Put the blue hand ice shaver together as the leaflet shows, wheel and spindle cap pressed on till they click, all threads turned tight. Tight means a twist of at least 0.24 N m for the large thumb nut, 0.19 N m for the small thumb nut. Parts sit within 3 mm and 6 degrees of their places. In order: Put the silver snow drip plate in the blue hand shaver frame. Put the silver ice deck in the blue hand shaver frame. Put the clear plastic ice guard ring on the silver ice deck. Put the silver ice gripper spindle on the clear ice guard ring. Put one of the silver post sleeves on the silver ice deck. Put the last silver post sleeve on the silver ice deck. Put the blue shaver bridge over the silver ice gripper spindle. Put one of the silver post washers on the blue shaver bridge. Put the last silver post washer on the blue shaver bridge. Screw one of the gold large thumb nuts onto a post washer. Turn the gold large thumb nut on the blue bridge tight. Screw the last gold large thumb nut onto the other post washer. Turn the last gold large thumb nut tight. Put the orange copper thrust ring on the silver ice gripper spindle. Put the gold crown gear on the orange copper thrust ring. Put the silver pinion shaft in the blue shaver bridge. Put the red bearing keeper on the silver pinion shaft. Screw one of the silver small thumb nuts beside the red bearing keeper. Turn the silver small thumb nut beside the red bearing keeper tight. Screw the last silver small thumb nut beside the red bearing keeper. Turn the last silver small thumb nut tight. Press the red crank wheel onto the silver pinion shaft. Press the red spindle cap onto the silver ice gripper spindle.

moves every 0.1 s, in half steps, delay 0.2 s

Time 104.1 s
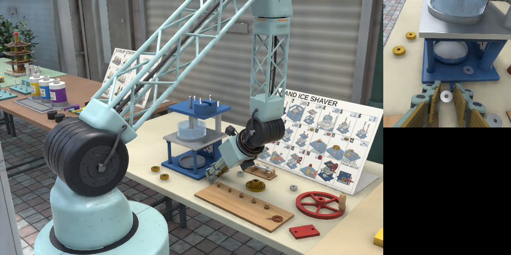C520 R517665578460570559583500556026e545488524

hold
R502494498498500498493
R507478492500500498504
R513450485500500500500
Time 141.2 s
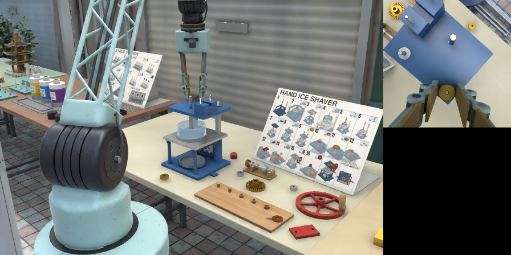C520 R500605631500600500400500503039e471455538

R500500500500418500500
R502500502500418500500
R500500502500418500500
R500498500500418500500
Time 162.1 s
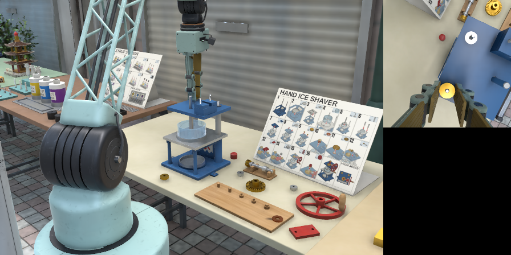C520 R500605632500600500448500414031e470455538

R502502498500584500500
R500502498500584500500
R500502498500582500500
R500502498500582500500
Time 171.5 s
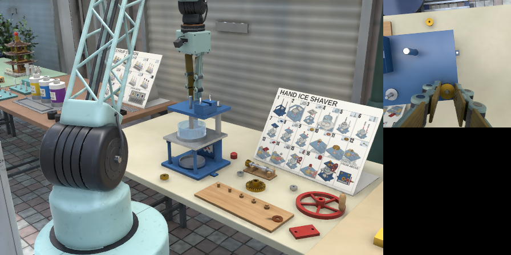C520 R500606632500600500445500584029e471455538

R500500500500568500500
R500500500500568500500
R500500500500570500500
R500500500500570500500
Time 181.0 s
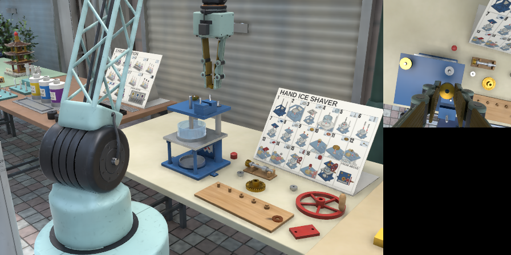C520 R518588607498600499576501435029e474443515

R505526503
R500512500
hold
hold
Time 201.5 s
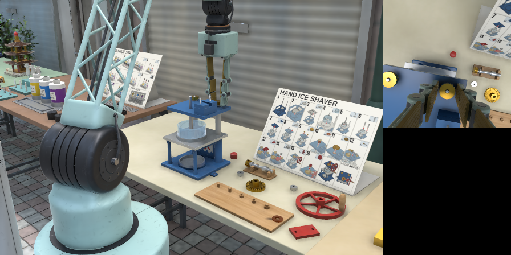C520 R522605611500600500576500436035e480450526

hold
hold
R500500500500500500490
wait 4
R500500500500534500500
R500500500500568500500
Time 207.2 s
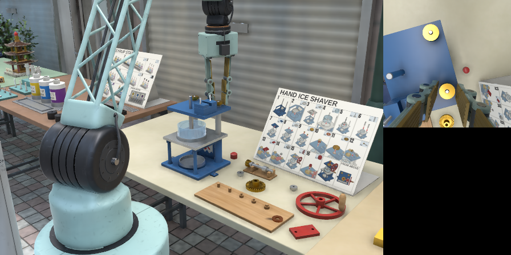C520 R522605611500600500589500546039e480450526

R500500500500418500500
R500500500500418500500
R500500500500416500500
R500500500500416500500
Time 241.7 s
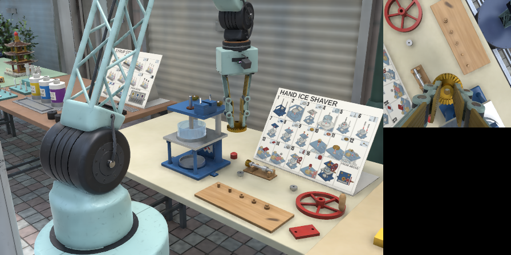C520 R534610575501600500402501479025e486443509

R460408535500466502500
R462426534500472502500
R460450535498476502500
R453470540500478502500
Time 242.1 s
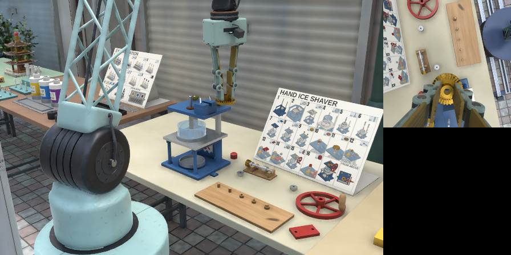C520 R525589583501600500411501455025e475437501

R440486554500474502500
R423494563500470502500
R415502571500472502500
R416506569502478502500
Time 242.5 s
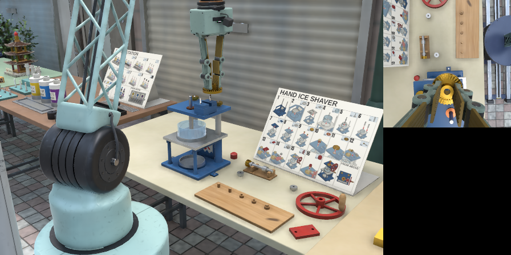C520 R514584592501600499421500439025e469436502

R430508558503486504500
R446506544503492504500
R463504530
R477504519
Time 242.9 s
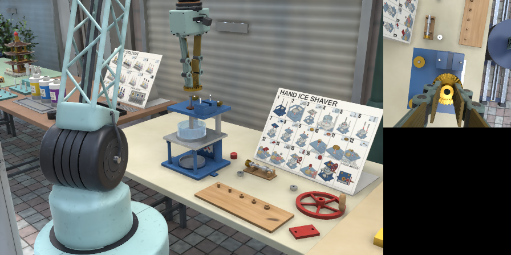C520 R497585605502600498430500428025e464439510

R491500508503500504500
hold
hold
hold
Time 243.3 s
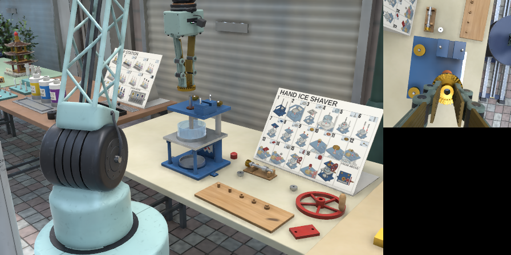C520 R493586609500600499431500428025e462440513

R511510494
R520520488
R518524488
R508518490
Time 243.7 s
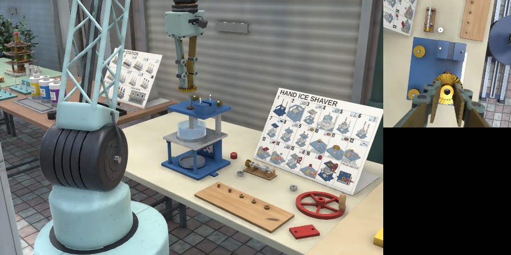C520 R495587608500600500431500428025e463440513

R503510495
R502502500
hold
hold
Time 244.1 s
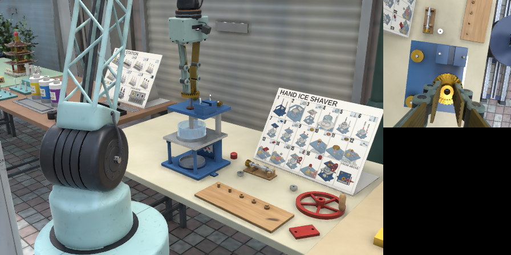C520 R497591606500600500431500428025e465440514

hold
R500500500
R500502500
R500504500
R500506500
R500506500
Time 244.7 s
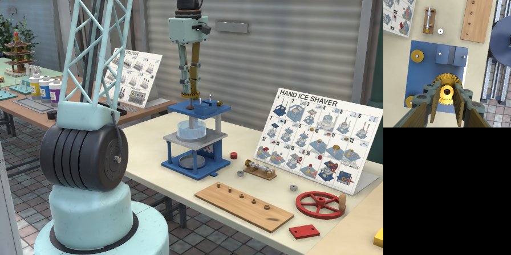C520 R497592606500600500431500428025e465441514

R500506500
R500508500
R500508500
hold
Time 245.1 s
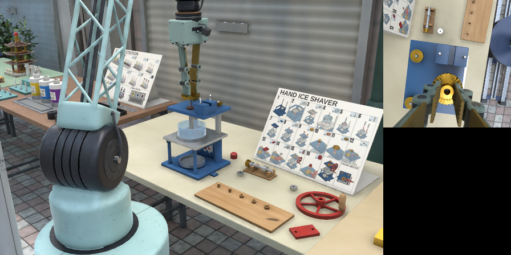C520 R497593606500600500431500428025e465441515

hold
hold
R500512500
R500524500
R500534500
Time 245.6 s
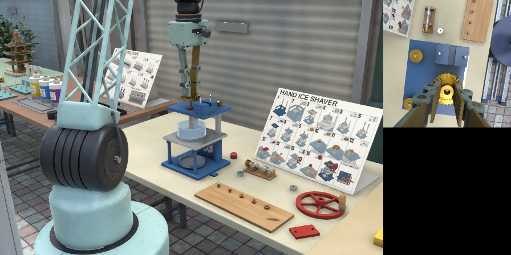C520 R497594606500600500431500428025e465441516

R500532500
R500524500
R500514500
R500504500
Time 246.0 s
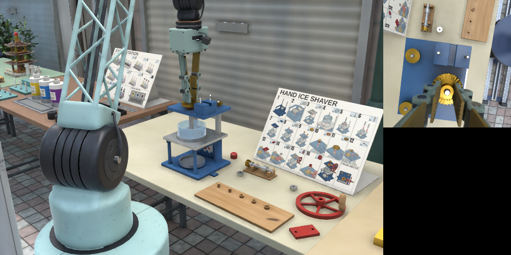C520 R497601606500600500431500428025e466443519

hold
hold
R500504500500500500514
hold
hold
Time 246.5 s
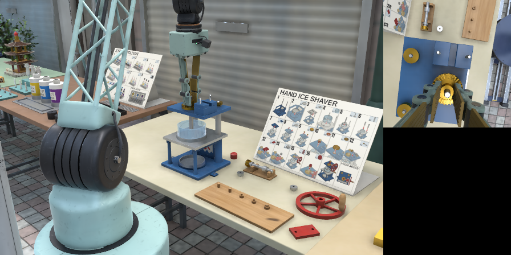C520 R497603606500600500431500428025e467444520

hold
hold
hold
R500488500
R500468500
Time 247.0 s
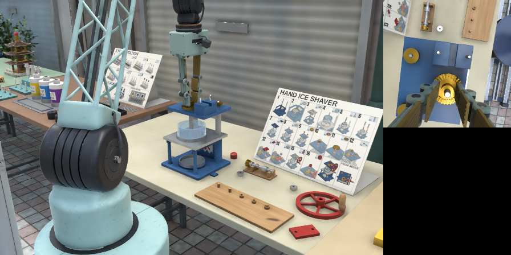C520 R497603606500600500431500428039e467444520

R502446498
R506436499500500500506
R516438497
R528450496
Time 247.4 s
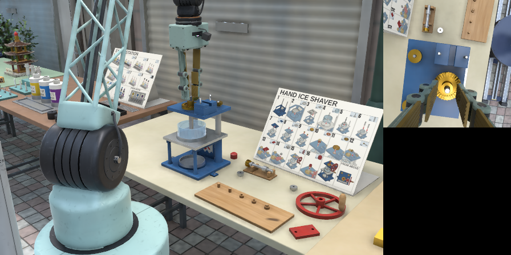C520 R497595606500600500431500428040e466442517

R543462493
R555470490
R569480488
R577486488
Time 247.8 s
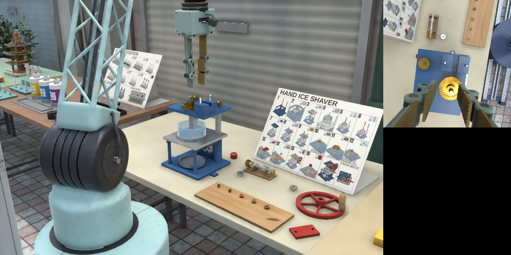C520 R504584605500600500431500428046e466439511

R575496488
R567504488
R557518490
R549532492
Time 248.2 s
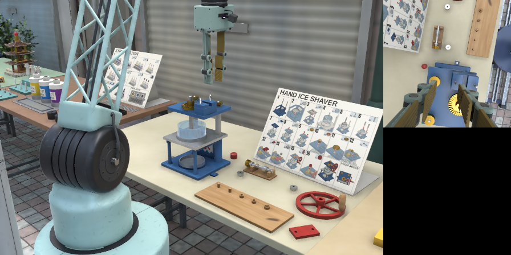C520 R519582603499600500431499428046e473440510

R543550493
R540566494
R540588494
R542606493
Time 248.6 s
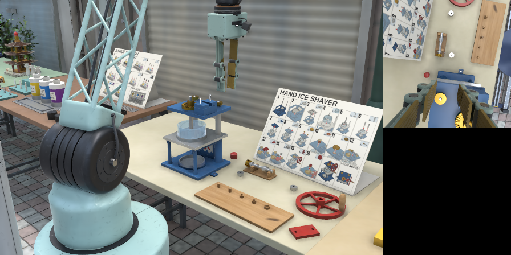C520 R530590601499600500431499428046e479443513

R543612493
R545612493
R545612491
R543612493
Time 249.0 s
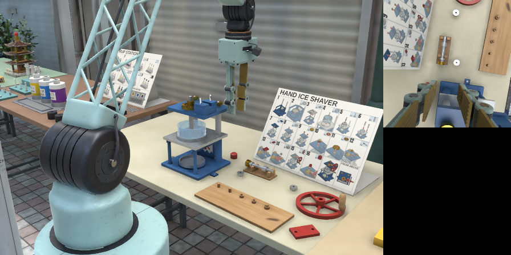C520 R539612600499600499431498428046e489451523

R538608494
R529600494
R518584496
R509568496
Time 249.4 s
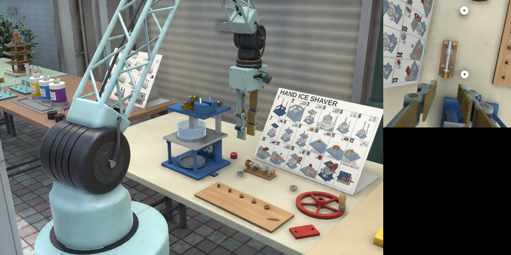C520 R548638598498600499431498428046e504465535

R502546498
R500528500
hold
R500504500
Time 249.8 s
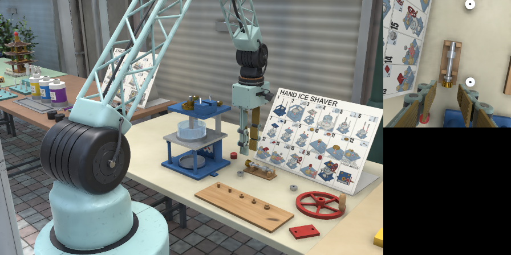C520 R549649598499600499431499428046e508470539

hold
R500500500
R500502500
R500516500
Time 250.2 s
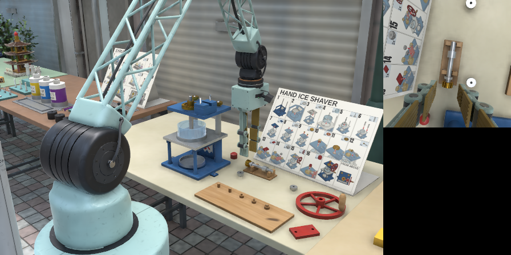C520 R549649598500600500431500428046e508471540

R498534500
R498548500
R498548500
R500538498
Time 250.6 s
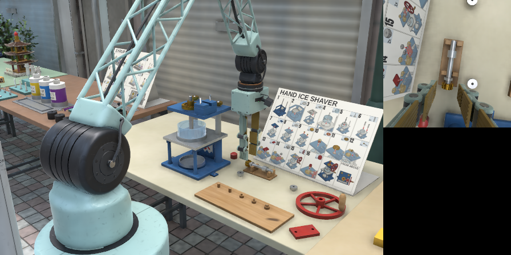C520 R549654598500600500431499428046e509473541

R500522500
R500508500
hold
hold
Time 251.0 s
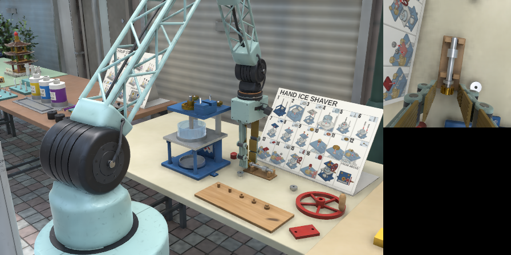C520 R549661598500600500431500428046e512478545

R500500500502500500460
R500500500500500500460
R500500500500500500460
R500500500500500500465
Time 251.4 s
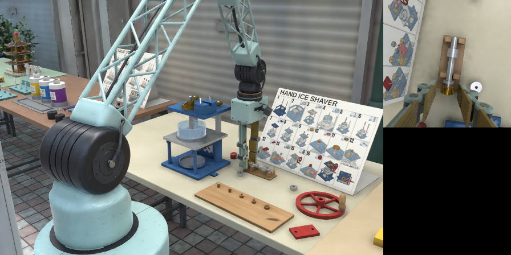C520 R549661598500600500431500428042e512478545

hold
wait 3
R500488500
R500472500
R500440500
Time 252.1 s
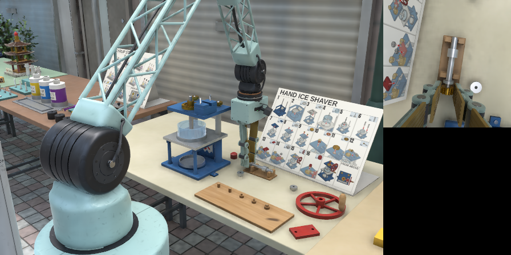C520 R549661598500600500431500428027e512478545

R500414500
R498392498
R494386501
R484386501
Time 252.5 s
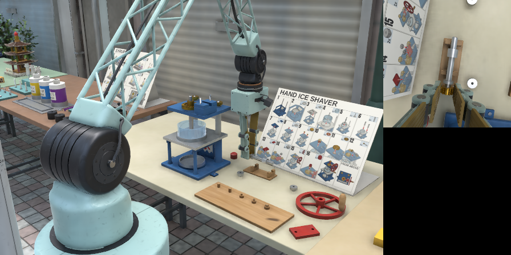C520 R549650598500600501431501428027e508471540

R474388503
R464388503
R456388505
R452388506
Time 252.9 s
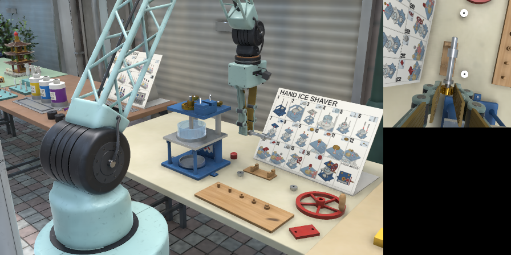C520 R546626598500600501431501428027e498458528

R452390504
R454398504498498502500
R456410505
R456430505
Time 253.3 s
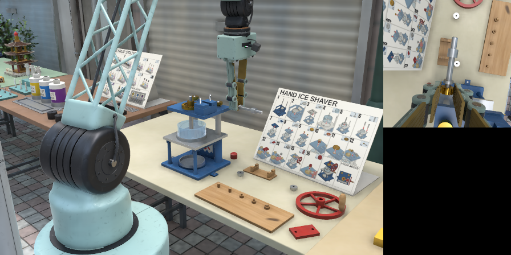C520 R536603598501600501431501428027e485447518

R450450504
R440472506
R426488507
R414498508
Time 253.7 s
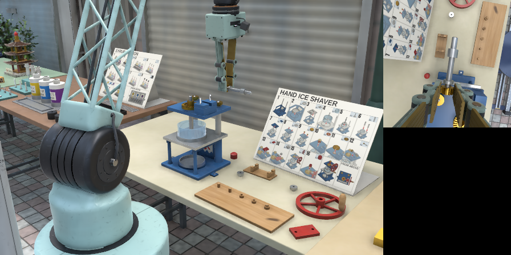C520 R527587599501600501431501427027e477441510

R410500509
R424508508
R444518506
R470520502
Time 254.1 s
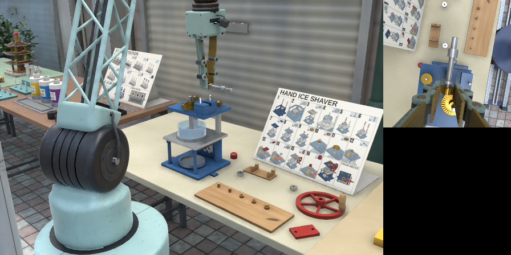C520 R509586601501600501431501427027e468439509

R488520501
hold
hold
hold
